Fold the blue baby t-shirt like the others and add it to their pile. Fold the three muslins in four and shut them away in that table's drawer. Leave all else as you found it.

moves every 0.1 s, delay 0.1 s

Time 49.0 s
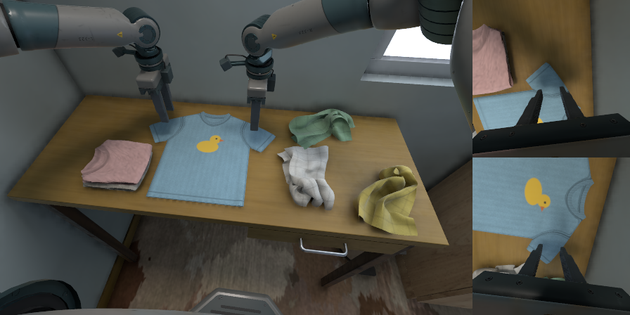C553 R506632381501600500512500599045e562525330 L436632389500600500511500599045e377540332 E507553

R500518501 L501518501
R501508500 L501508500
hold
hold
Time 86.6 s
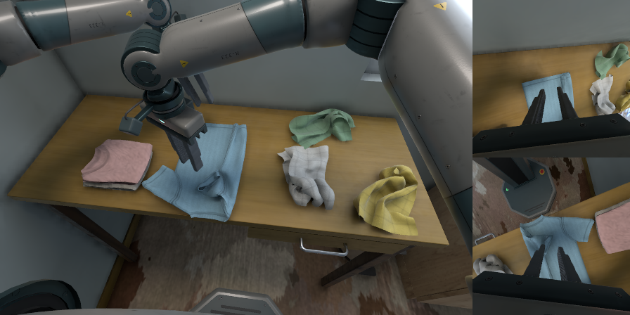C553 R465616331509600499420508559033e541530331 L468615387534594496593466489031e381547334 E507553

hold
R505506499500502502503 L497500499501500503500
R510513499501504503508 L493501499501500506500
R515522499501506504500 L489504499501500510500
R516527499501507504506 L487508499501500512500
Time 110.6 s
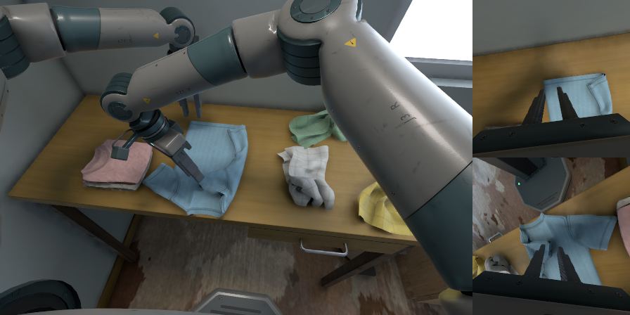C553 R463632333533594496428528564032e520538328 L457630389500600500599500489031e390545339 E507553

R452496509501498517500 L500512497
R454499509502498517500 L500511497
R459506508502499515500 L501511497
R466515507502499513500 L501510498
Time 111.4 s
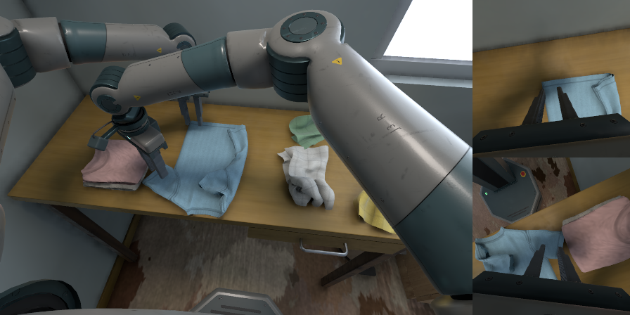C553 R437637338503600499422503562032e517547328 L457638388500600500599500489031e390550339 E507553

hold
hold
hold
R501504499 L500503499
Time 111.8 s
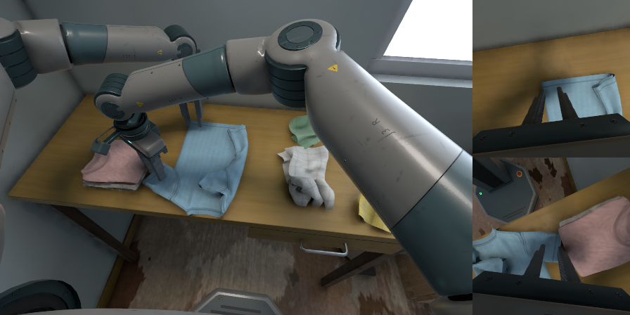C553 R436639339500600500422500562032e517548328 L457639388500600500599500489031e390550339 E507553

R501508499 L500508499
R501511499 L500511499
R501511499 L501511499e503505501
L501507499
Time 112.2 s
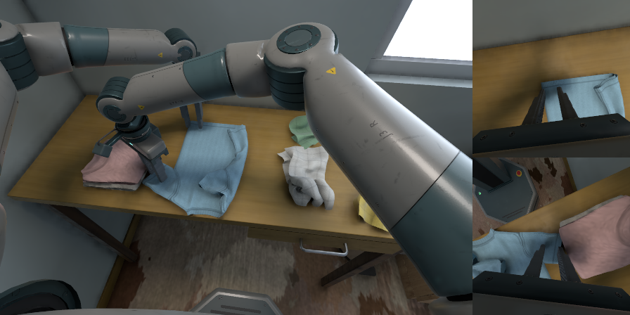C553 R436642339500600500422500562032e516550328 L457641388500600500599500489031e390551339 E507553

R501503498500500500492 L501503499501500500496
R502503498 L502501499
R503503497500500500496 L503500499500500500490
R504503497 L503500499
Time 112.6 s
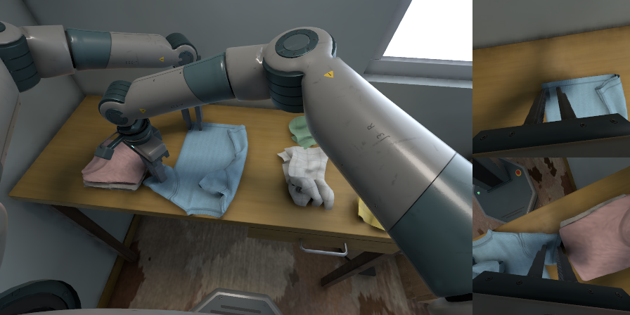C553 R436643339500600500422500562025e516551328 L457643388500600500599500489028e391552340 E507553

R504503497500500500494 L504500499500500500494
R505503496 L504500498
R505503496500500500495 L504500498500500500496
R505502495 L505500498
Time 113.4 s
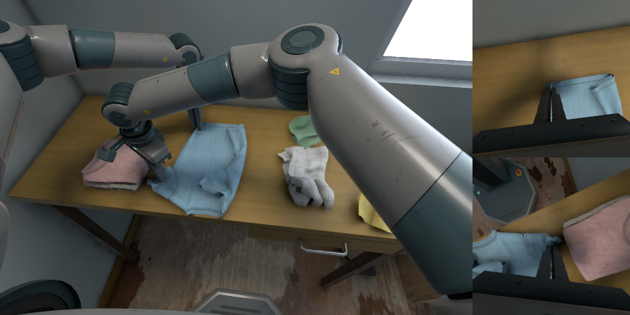C553 R437643338500600501422500562004e518550328 L459643388500600500599500489004e392552340 E507553

L503500499
L502500499500500500490
hold
hold
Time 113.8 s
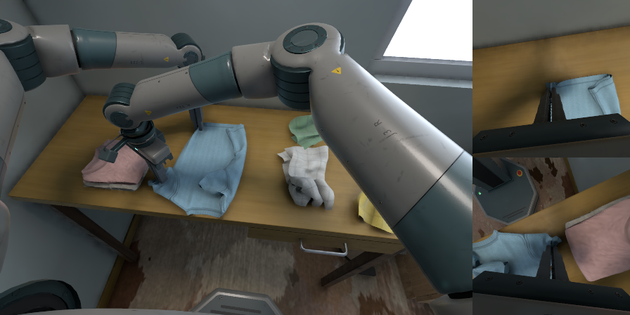C553 R438643337500600500422500562004e519550329 L460643388500600500599500489004e393552341 E507553

R502499498500499500500 L501498499500500501500
R503495498500497501500 L501495499500500503500
R503490497500496501500 L501491499500500504500
R504485497500494501500 L502488499501500505500
R506481496500493502500 L503486498501500505500
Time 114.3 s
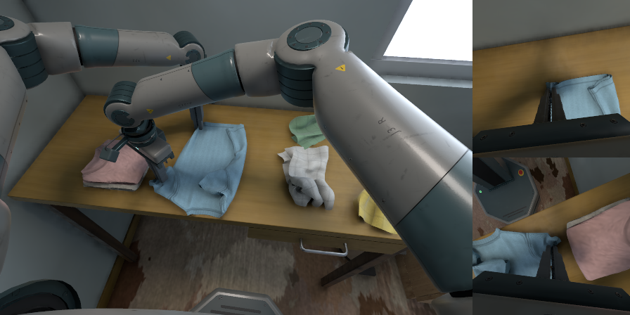C553 R439641336499600500420499560004e520549329 L460642388497600500599503489004e394551341 E507553

R508479497501492502500 L503485498501500506500
R511479497501492503500 L504485498501500507500
R512480497501491503500 L505485498501500508500
R514482496501488504500 L506486499501500510500
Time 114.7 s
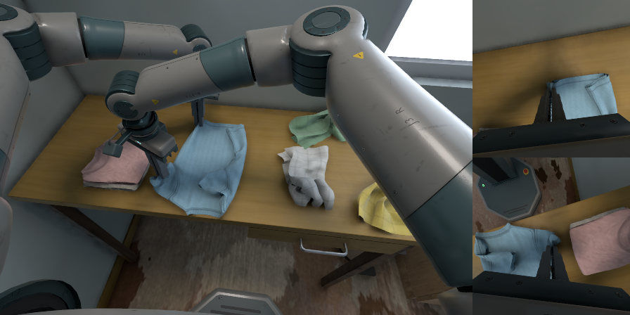C553 R441635336496600501415496552004e525545330 L461637387490600502599510489004e398548342 E507553

R517483496502484504500 L506487498501500512500
R521484495502482505500 L507488498501500515500
R525484495502480506500 L508488498502500516500
R528486495502480506500 L509490498502500516500
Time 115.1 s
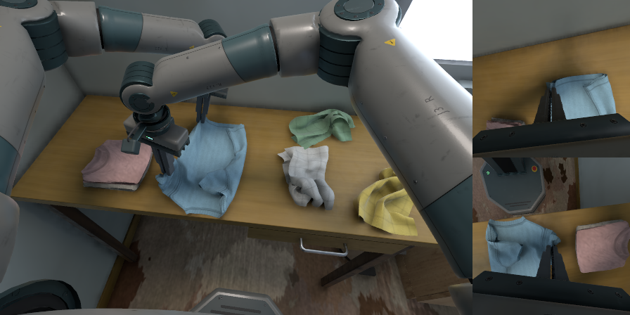C553 R447629335491600502407491535004e534541332 L463633387476597503597524489004e406544345 E507553

R530488495503480506500 L509492498502500516500
R528493495504480506500 L509494498502500516500
R527497495504479506500 L509497498502500516500
R527501496505479506500e541503499 L509499498502500516500
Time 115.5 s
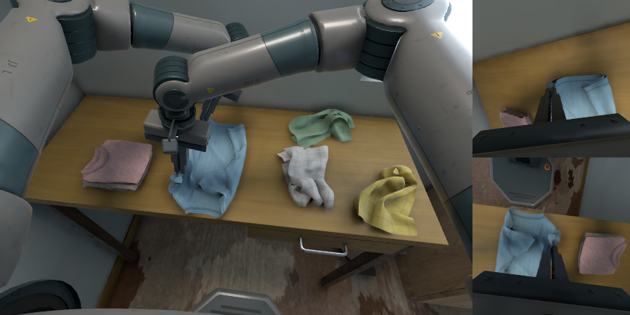C553 R456626333483598503402483512004e549540333 L465631387459591505590542490004e420542347 E507553

R527504497505479506500 L509501498502500516500e547506502
R527506498506479506500 L509502498502500516500
R526508498506479506500 L508503498502501516500
R524510498506479506500 L507505497502501515500
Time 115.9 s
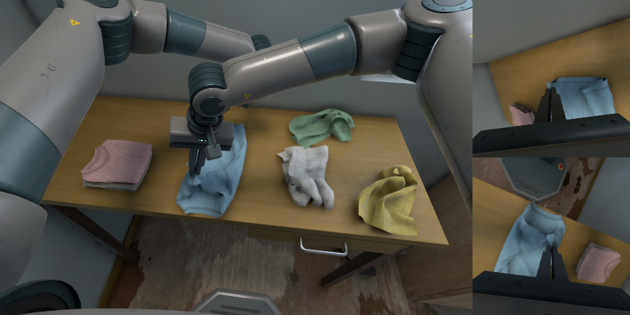C553 R465627333475597504404476486004e562540332 L468631387442582506581558491004e435543348 E507553

R521510499506480507500 L505505498502500514500
R518511499506481507500 L503505499502500512500
R517511499507483507500 L502506499502500510500
R514512499507485506500 L501506498501500508500
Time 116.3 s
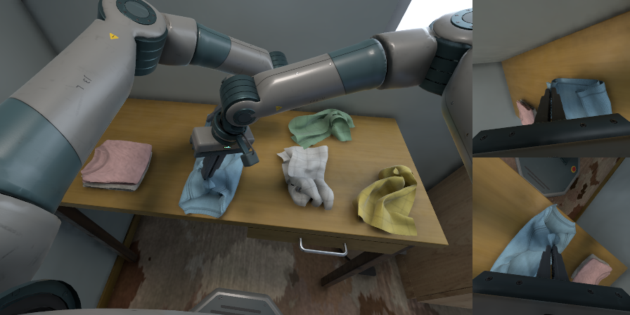C553 R472631333466594504413470462004e575545331 L470634386430571508571570492004e447547347 E507553

R511511499506487505500 L501506498501500507500
R507509499505490504500 L500504499501500505500
R505508499504492503500 L500504499501501504500
R503505499502495502500
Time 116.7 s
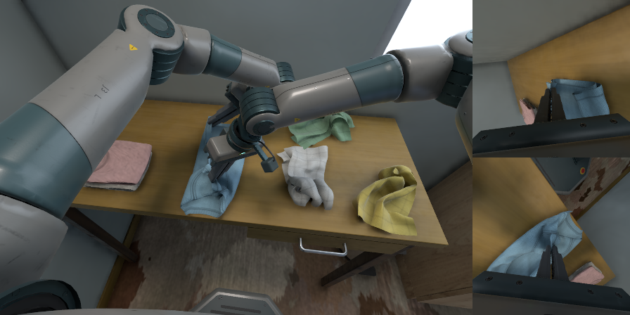C553 R476635333460591505421468447004e584550328 L470636386425566508565576493004e453551346 E507553

hold
L499499499500500501500
hold
hold
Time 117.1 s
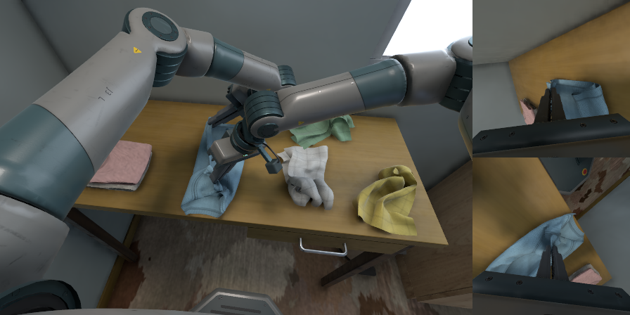C553 R477636333458591505423468444004e586552328 L470636386424564509564577492004e454552346 E507553

hold
L500499499
hold
R499499499
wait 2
R500501498 L502500498501500502500
R501503498 L505500498501500503500
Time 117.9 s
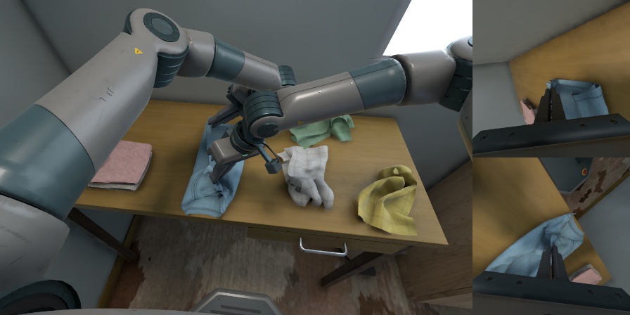C553 R476636333458591505423468444004e586552328 L470636386424564509564577492004e455552346 E507553

hold
L503499499500500502500
R500500499 L500499499
R499500499
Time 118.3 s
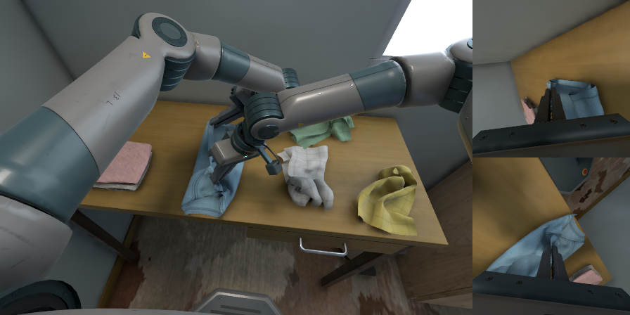C553 R477637333458591505423468444004e586552328 L472637386422562509561579493004e458554345 E507553

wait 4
L498499499
hold
hold
hold
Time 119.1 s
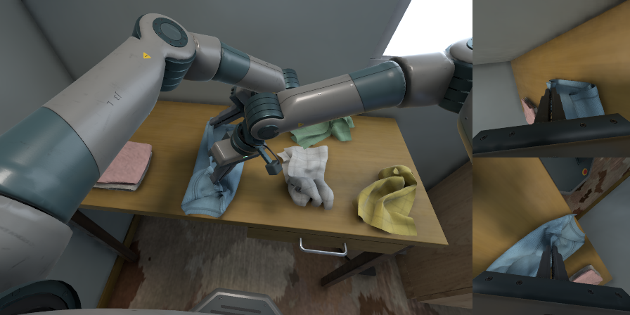C553 R477637333458591505423468444004e586552328 L471637386422562509561579493004e458554345 E507553

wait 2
R500498499500500500518 L499498499500500500518
R500497499 L499497499
R499496499
R500495499 L501496499500500500503
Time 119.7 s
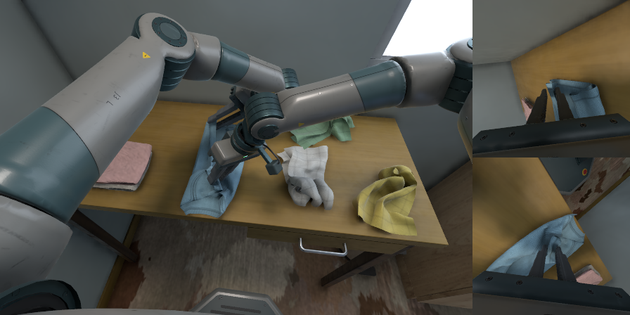C553 R477637333458591505423468444022e586552328 L471637386422562509561579493022e458554345 E507553

R503490498500500499500 L508492498500500497500
R507483498500501497506 L516487497500500494504
R511477498499504496500 L520484496500499490500
R514475497497506495500 L519483496501497488500
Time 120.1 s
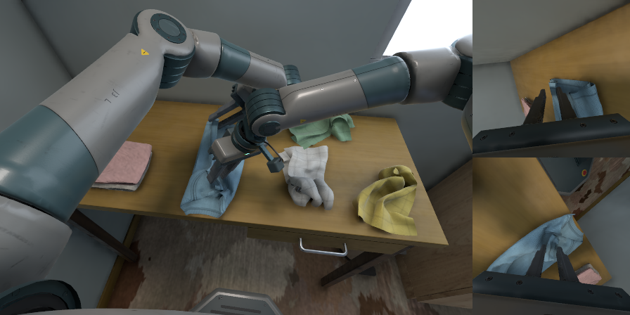C553 R478634333459591505423468445028e587550327 L474634386424564509563577493029e458552345 E507553

R517475497496510496500 L514484497503492487500
R520476497495513497504 L509485499505488487500
R523478497494516497500 L505486499507484486500
R524480497493518497500e517480491 L503487499508483486500
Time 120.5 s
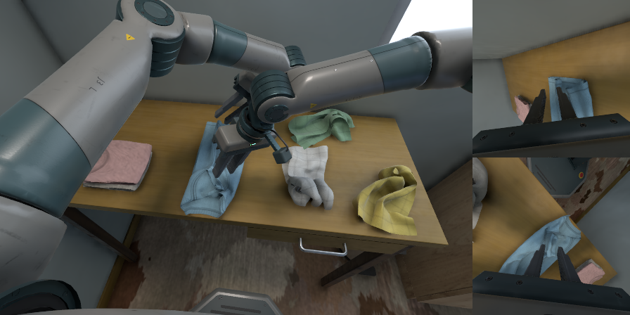C553 R483626332464593505416470454032e590542326 L479629385433574506574567500029e454546346 E507553

R524481497493519497500e515482491 L503487500509482486500
R524483497493519497505 L502489500509482486500
R524484498493519497500 L502490500509482486500
R524486498493519497500 L502491500509482485503
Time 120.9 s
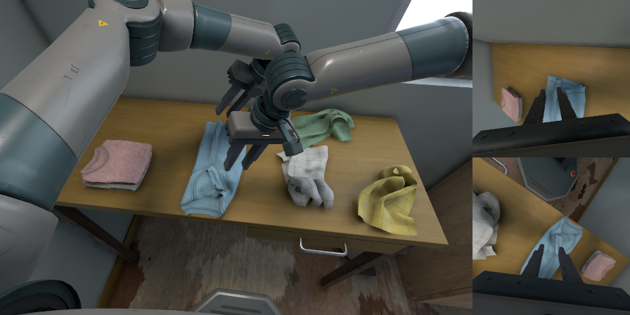C553 R492619331468595505408470476037e596536323 L481625386445584501582553522029e445542347 E507553

R524488499493519497500 L501492500509482485500
R524489499493519497503 L500494500508482485500
R524490499493519498500 L500495500508482486500
R523491499494519499500 L500497500508482486500
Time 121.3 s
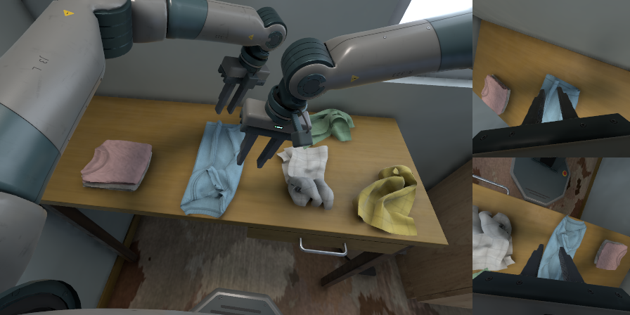C553 R500615331472596504404472500040e601532319 L481623386460592501582535545032e434539348 E507553

R523491499494519500500e520495487 L500497499507481487500
R523491499494518501500e523496485 L499499499506479489500
R524491500494519502500e525498483 L499499499504478491500
R524492502494519503500e525500482 L499501499503478492500
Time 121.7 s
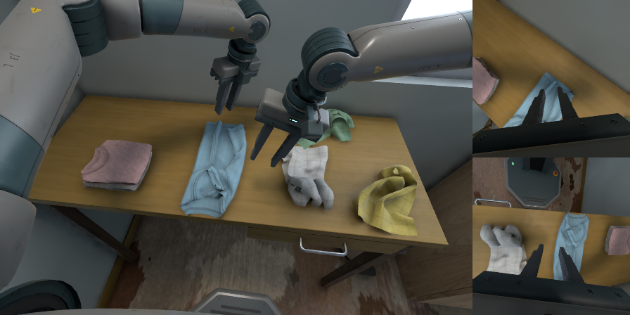C553 R508612331473596503407473524040e608530315 L481622386474597502574518565032e424539347 E507553

R523492503494519503500 L499501499502477492500
R523493503494519503500 L498502499502477492500
R522493503494519503500 L497503499502477492500
R522494504494519502500 L496504499502477492500e483505498
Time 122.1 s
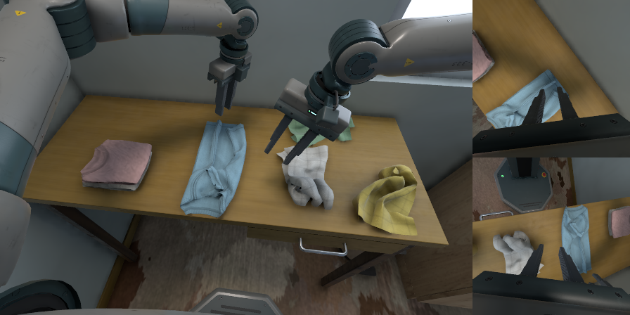C553 R517609332470595502416472546040e617530308 L481622386484599499555510583032e418540347 E507553

R521495504495519502500 L496505499502478492500e484503498
R520496504495518502500 L496506500502479493500e483506497
R518497504495516502500 L496506500502481493500e485508498
R516497504496514502500 L497506499502483494500
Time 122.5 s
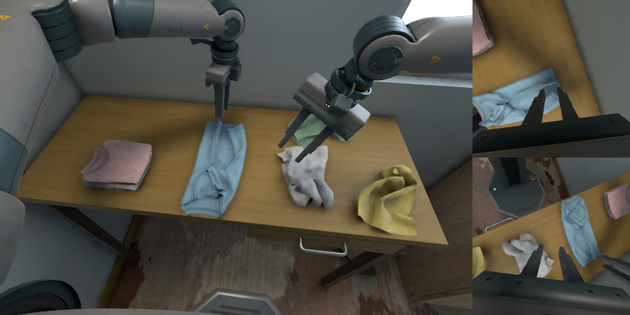C553 R524608334468595503429474566040e624530302 L480625386493600499531504595032e412541346 E507553

R513498503497511502500 L497504500502486495500
R510498502498509501500 L497504499501489496500
R506499501
R502499500499502500500 L499501499500497499500
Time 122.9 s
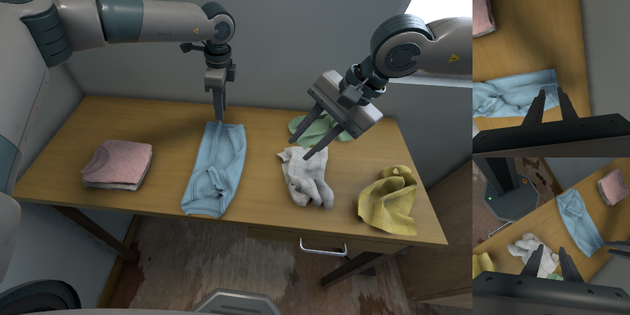C553 R529607336466594504440475576040e629531298 L479627387499600500514500599032e407543345 E507553

hold
L500499499
hold
hold
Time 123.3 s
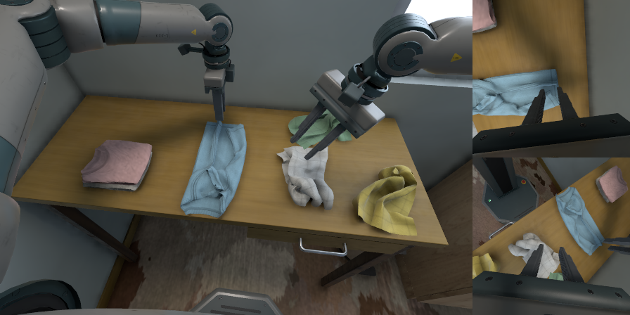C553 R530607336466594504442476578040e629531298 L479627387500600500511500599032e406543345 E507553

hold
L501505499
L503512499
L505519499
L506521499500500500503
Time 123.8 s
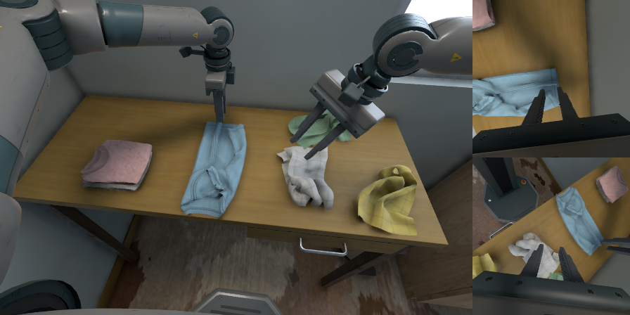C553 R530607336466594504442476578040e629531298 L480630387500600500511500599032e407544345 E507553

L506521499
L505519499
L503512499
hold
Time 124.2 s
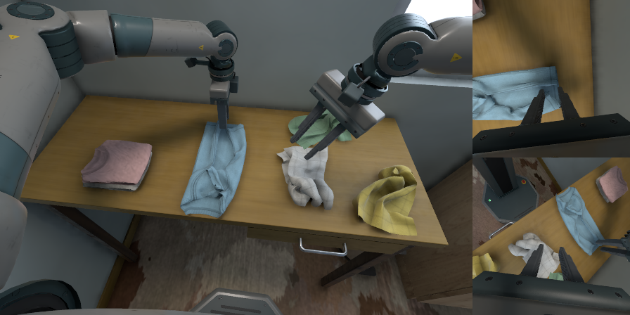C553 R530607336466594504442476578040e629531298 L482637387500600499511501599035e409549346 E507553

hold
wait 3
L499502499
L499504499
L499507499
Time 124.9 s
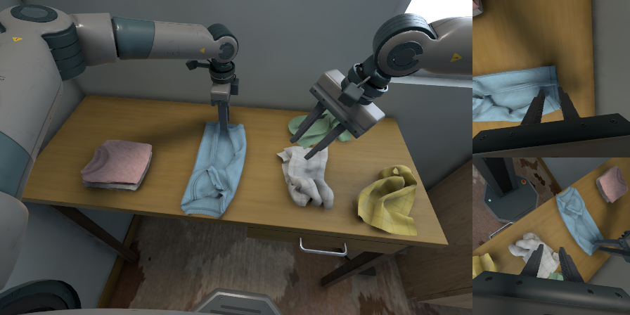C553 R530607336466594504442476578040e629531298 L482638387500600500511500599035e410550346 E507553

L500508499
L500509499
L500509499
L499508499
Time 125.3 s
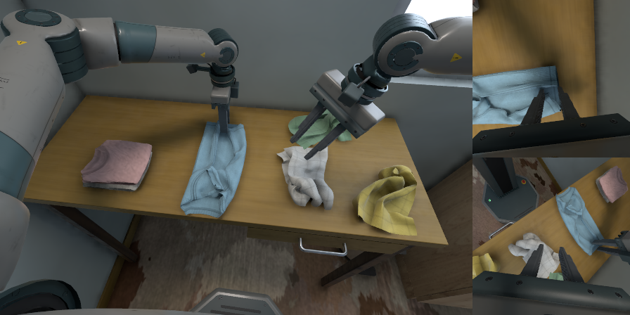C553 R530607336466594504442476578040e629531298 L482641387500600500511500599035e410551346 E507553

L499507499501500500497
L499504499501500500509
L499502498500500500495
L499502497
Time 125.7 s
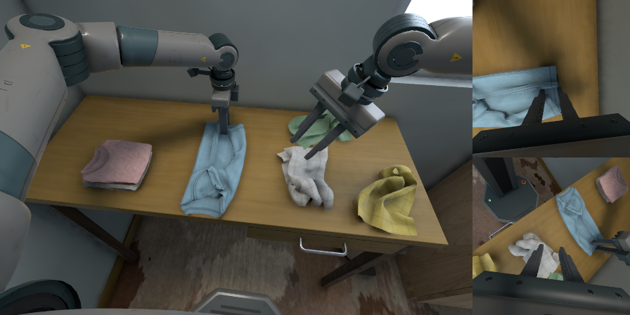C553 R530607336466594504442476578040e629531298 L482643387500600500511500599034e410553346 E507553

L499502496500500500490
L499501496
L499501495500500500494
L499501495500500500500
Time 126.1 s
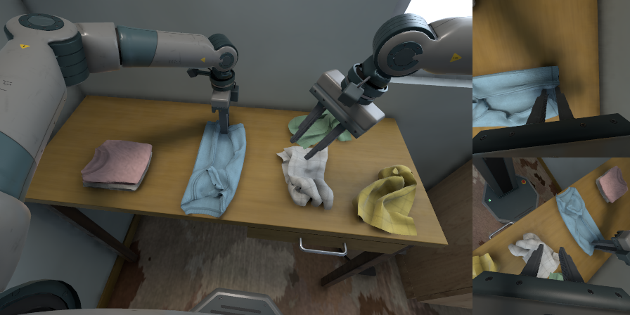C553 R530607336466594504442476578040e629531298 L482643386500600500512500599022e410553346 E507553

L499501495500500500494
L499501494
L499501494500500500495
L498501494500500500495
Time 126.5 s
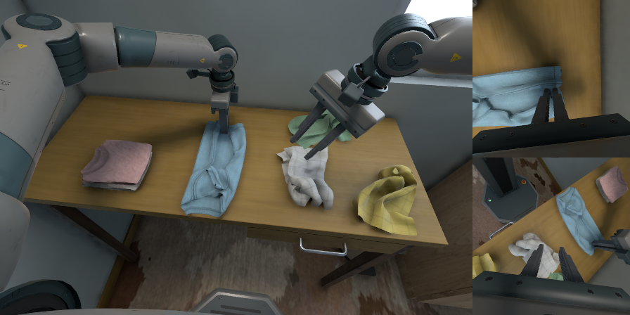C553 R530607336466594504442476578040e629531298 L482643385500600500512500599010e409553346 E507553

L498501494
L498501495
hold
hold
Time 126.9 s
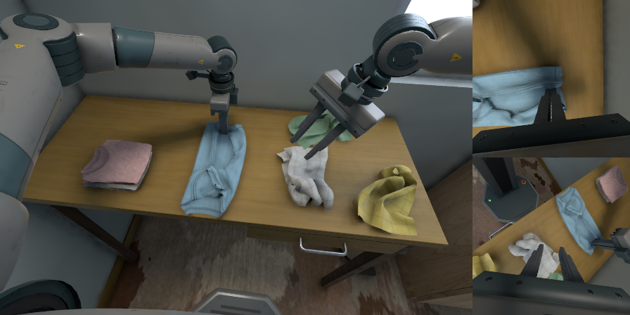C553 R530607336466594504442476578040e629531298 L482643383500600500512500599004e408553346 E507553

hold
L499496498
L499491497
L499483496
L499477495
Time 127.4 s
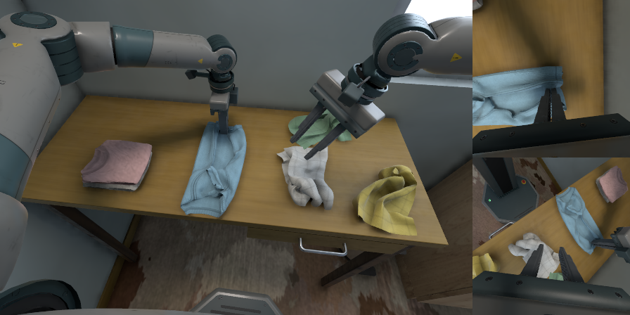C553 R530607336466594504442476578040e629531298 L481642383500600500512500599004e408552345 E507553

L499472493e497484499
L499470491e498481499
L499471489
L498472488501500500500
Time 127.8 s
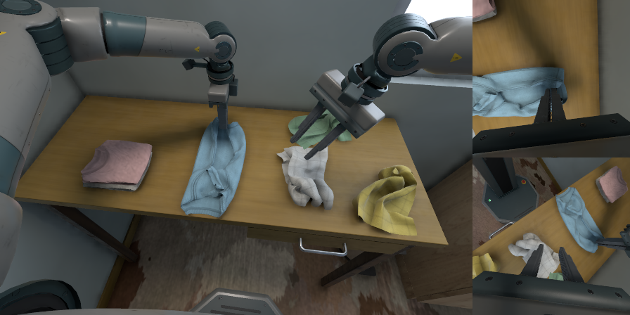C553 R530607336466594504442476578040e629531298 L481633381500600500512500599004e406547345 E507553

L497473485503500500500
L496473482505500500500
L496474479506500499500
L496476476507500499500
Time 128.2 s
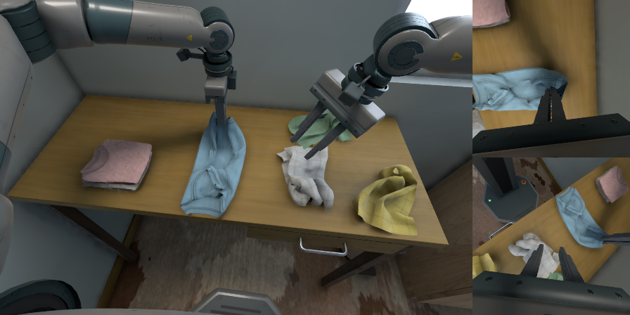C553 R530607336466594504442476578040e629531298 L480623376500600504511496599004e403540344 E507553

L496479474507500499500
L496482473507500499500
L496485472506500499500
L495488472506500499500
